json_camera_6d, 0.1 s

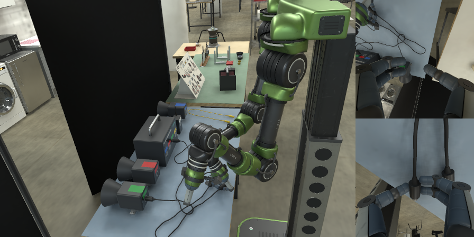R 213 336 1334, 21 76 61, -69 -33 65, 16, tips 0 -17 128, 12 16 130, -12 16 130. L 43 253 954, -8 67 74, -29 69 -66, 32, tips 0 25 130, 12 -24 130, -12 -24 130. Base. Camera 983, -10 -87 -49
{"right": {"position": [0.213, 0.336, 1.334], "rotation": [-0.697, 0.555, -0.454, -0.687, -0.335, 0.645], "gripper": 0.016, "thumb": [0.000, -0.017, 0.128], "index": [0.012, 0.016, 0.130], "middle": [-0.012, 0.016, 0.130]}, "left": {"position": [0.043, 0.253, 0.954], "rotation": [0.952, 0.272, -0.137, -0.293, 0.693, -0.659], "gripper": 0.032, "thumb": [0.000, 0.025, 0.130], "index": [0.012, -0.024, 0.130], "middle": [-0.012, -0.024, 0.130]}, "base": [0.000, 0.000, 0.000]}

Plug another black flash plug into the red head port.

{"right": {"position": [0.192, 0.310, 1.324], "rotation": [-0.520, 0.595, -0.613, -0.847, -0.271, 0.456], "gripper": 0.000, "thumb": [0.000, 0.001, 0.115], "index": [0.012, 0.000, 0.121], "middle": [-0.012, 0.001, 0.121]}, "left": {"position": [0.043, 0.253, 0.954], "rotation": [0.952, 0.272, -0.136, -0.293, 0.693, -0.659], "gripper": 0.032, "thumb": [0.000, 0.025, 0.130], "index": [0.012, -0.024, 0.130], "middle": [-0.012, -0.023, 0.131]}, "base": [0.000, 0.000, 0.000]}
